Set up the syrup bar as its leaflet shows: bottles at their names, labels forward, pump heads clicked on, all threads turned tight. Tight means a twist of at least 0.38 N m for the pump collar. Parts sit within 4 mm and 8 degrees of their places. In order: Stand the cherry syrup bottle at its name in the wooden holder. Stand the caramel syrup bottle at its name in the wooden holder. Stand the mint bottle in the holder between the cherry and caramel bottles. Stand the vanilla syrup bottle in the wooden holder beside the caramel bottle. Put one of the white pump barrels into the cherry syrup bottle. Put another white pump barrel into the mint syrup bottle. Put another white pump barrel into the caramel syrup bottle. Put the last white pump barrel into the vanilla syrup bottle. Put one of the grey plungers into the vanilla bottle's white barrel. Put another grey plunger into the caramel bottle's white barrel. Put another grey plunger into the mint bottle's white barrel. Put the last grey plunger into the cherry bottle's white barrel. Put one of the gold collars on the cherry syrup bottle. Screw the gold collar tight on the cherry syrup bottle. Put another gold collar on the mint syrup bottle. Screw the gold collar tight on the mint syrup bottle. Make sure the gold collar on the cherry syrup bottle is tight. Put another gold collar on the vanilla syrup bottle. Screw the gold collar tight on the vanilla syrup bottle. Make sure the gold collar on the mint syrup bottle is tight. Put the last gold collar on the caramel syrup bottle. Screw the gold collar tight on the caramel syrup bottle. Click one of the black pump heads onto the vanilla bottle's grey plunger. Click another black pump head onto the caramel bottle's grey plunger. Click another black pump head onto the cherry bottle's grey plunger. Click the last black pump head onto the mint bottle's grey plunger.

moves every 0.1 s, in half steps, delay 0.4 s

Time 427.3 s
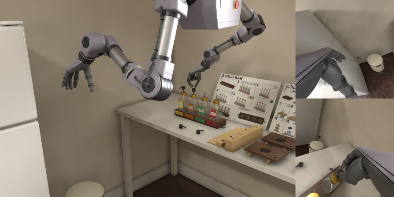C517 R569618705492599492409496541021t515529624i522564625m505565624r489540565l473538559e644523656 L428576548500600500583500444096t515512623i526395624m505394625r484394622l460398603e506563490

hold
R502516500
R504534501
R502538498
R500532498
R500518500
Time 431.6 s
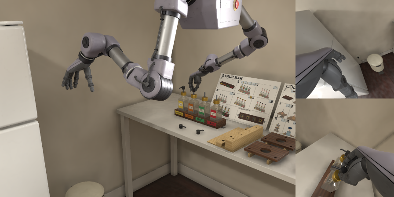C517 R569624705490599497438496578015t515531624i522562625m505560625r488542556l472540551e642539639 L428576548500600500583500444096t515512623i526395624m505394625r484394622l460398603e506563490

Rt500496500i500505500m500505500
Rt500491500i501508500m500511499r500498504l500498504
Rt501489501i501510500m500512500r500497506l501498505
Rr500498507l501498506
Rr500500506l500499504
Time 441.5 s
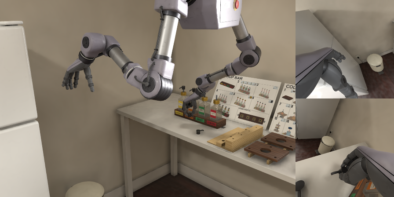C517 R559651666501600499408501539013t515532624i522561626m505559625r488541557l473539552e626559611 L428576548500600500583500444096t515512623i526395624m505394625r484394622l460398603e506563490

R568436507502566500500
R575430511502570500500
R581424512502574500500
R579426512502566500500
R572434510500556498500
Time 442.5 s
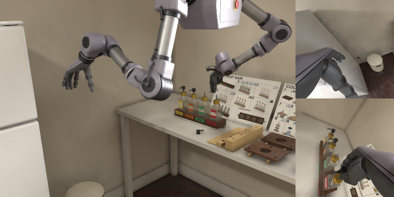C517 R596616671500600500498500600013t515532624i522561626m505559625r488542556l472540551e658529610 L428576548500600500583500444096t515512623i526395624m505394625r484394622l460398603e506563490

hold
R500500500502498500500
R502500500504494511500
R504504501506490520500
R506512501506490520500t503528489i499483493m500488494r500500501
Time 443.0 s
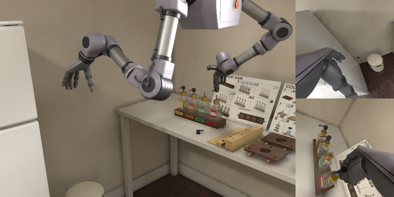C517 R599616671500600500506500600013t516532624i522561626m505559625r488543555l472541550e659527612 L428576548500600500583500444096t515512623i526395624m505394625r484394622l460398603e506563490

R502520498505494515500t503531487i498481493m500487494
R500522498502496509500t502526490i499484494m500489495
R500522500
R500520500
R500520500
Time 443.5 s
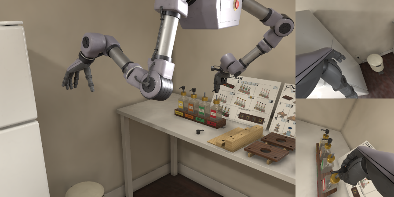C517 R599619672488599504500496600013t516532624i522561626m505559625r488543556l472541550e662523613 L428576548500600500583500444096t515512623i526395624m505394625r484394622l460398603e506563490

R500520500t503527489i499483493m500488494
R500522500t504531487i498481493m500487494
R500524498t504534485i498480492m500486493
R500526498t505536483i498479491m500486493
R498520498
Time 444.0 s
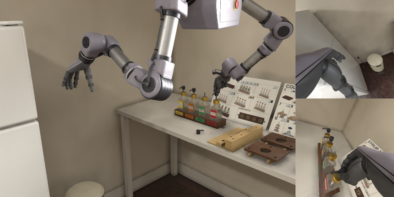C517 R599623672486599504499496600013t515532624i522561626m505559625r488543556l472541550e660526611 L428576548500600500583500444096t515512623i526395624m505394625r484394622l460398603e506563490

Ri498481492m500485493
hold
hold
R500508498t503521492i499489496m500492496
R500502498t500502500i500499500m500499500
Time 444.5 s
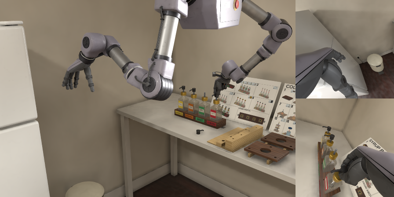C517 R599626672486599504499495600011t514532624i522560625m505557623r488543556l472541550e659529609 L428576548500600500583500444096t515512623i526395624m505394625r484394622l460398603e506563490

R498500498t500499500i500501500m500501500
hold
Rt500500499m500501500
R500502500i500501500m500501500
Rt500496500i500504500m500504500
Rt501492500i501509499m500510500r500498504l500498504
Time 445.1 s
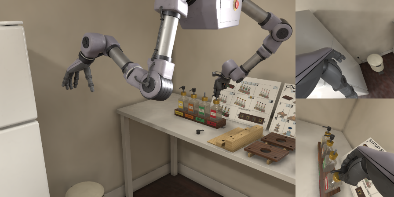C517 R599625672486599504499496600015t514530624i522562625m505559624r488543556l472541550e659528610 L428576548500600500583500444096t515512623i526395624m505394625r484394622l460398603e506563490

Rt501490501i501511500m500514501r500497506l500499504
Rt501491500i501509500m500512501r500497507l500499504
Rt501495500r500499505l500499505
Rr500500504
Rl500499504
R500490500l500499502e500490500 L500490500e500490500
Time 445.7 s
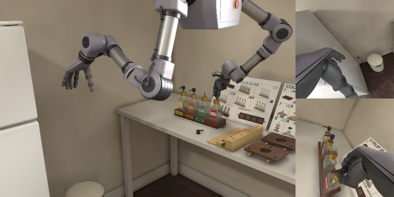C517 R599626672486599504499496600035t514521624i523572625m505571624r489541561l472539554e659529610 L428576548500600500583500444096t515512623i526395624m505394625r484394622l460398603e506563490

R500474500r500500501e500472500 L500474500e500474500
R500458500e502458502 L500458500e498460500
R500452500e503454503 L500452500e498456500
R500454500e502454502 L500454500e498456500
R500466502e497464497 L500466500e504458501
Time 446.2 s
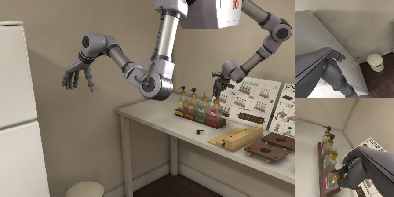C517 R599625671486599504499496600042t515518624i523575625m505575625r489540565l473538559e659528610 L428576548500600500583500444096t515512623i526395624m505394625r484394622l460398603e506562490

R500484500e495482495 L500484500e506474501
R500494500
hold
L500498500
hold
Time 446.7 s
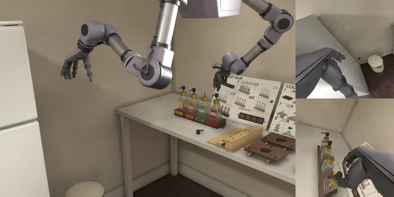C517 R599613672486599504499496600043t515518624i523575625m505575625r489540566l473537559e659516610 L428564548500600500583500444096t515512623i526395624m505394625r484394622l460398603e506550491

R498500500i500501500m500501500
R484502500500482500500
R463504500500460500500
R445506498500436498500
R436508494499420496500
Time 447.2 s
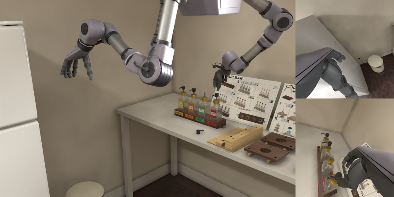C517 R599613672486599504499496600043t515518624i523575625m505575625r489540566l473537559e659516610 L428564548500600500583500444096t515512623i526395624m505394625r484394622l460398603e506550490

R444510494499426496500
R461508493500444498500
R471508491500456500500
R475508492500460500500
R475510492502460498500
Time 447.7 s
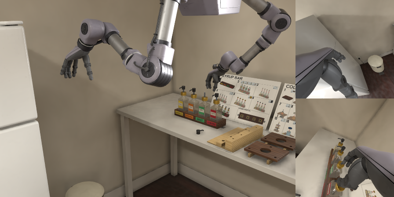C517 R588615671488599497452497588043t515518624i523576625m505576625r489540566l473537560e657518616 L428564548500600500583500444096t515512623i526395624m505394625r484394622l460398603e506550490

R480516489503456497500
R480520489501452496500
R480522487500450498500
R480524487500444498500
R481530483501436496500
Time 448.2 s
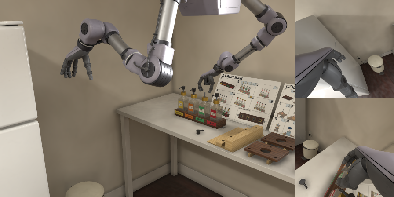C517 R580618668491599494422496562043t515518624i523576625m505576625r489540566l473537559e654522617 L428564548500600500583500444096t515512623i526395624m505394625r484394622l460398603e506550490

R480532481503430497500
R477536474502420498500
R478538470502412498500
R478542468502406500500
R483542467502408500500
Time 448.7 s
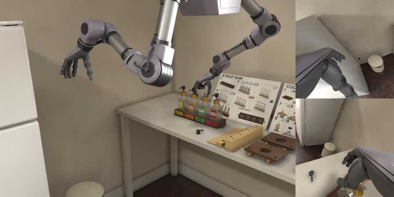C517 R575625665497600493401498516043t515518624i523576625m505576625r489540566l473537559e648525628 L428564548500600500583500444096t515512623i526395624m505394625r484394622l460398603e506550491

R486544464502406498500
R488544460502408498500
R489546457502406498500
R492548453502406498500
R496546452502412500500
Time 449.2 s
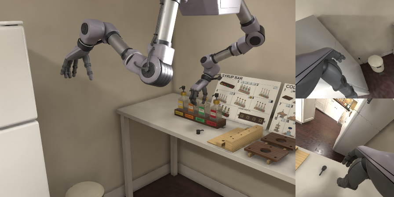C517 R570634658500600496415498447043t515518624i523576625m505576625r489540566l473537559e634537630 L428564548500600500583500444096t515512623i526395624m505394625r484394622l460398603e506550491

R500546453502420500500
R502544466502438498500
R500538480501460496500
R503524495501480496500
hold
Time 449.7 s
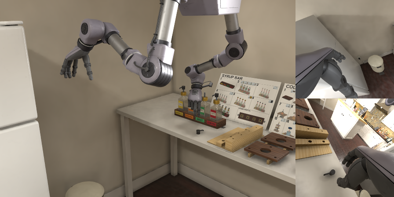C517 R567646646499600499482499402043t515518624i523576625m505576625r489540566l473537559e609551622 L428564548500600500583500444096t515512623i526395624m505394625r484394622l460398603e506550491

hold
hold
R500500500
R500510500e502510498 L500510500e500510500
R500526500e502526498 L500526500e500526500
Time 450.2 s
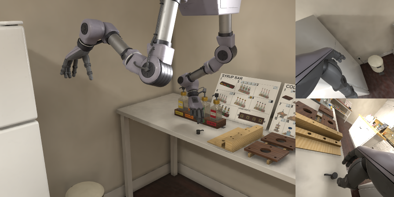C517 R567654642500600500515500401043t515518624i523576625m505576625r489540566l473537559e597554618 L428564548500600500583500444096t515512623i526395624m505394625r484394622l460398603e506550490

R500540500e502540498 L500540500e500540500
R500542500e502544498 L500542500e500544500
R500538500e502540498 L500536500e498540500
R500522500e504524499 L500522500e500524500
Re502506500 L500506500
hold
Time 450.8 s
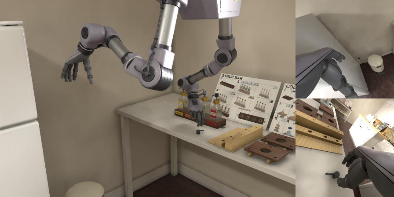C517 R567659642500600500515500401043t515518624i523576625m505576625r489540566l473537559e596559617 L428569548500600500583500444096t515512623i526395624m505394625r484394622l460398603e506555490

hold
hold
R500502500
R500514500t500503500i500497500m500497500
R500528500500498500500t500504500i500496500m500496500
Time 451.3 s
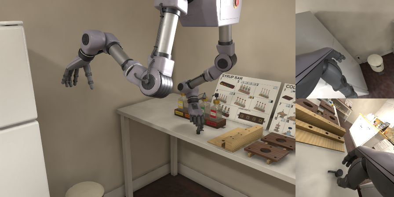C517 R567664642500600500515500401043t515518624i523576625m505576625r489540566l473537559e597565617 L428574548500600500583500444096t515512623i526395624m505394625r484394622l460398603e506560490

R498532502t500504500i500496500m500496500
R498528502t500504500i500496500m500496500
R500516500i500496500m500496500
Rt500503500i500496500m500496500
Rt500503500i500496500m500496500
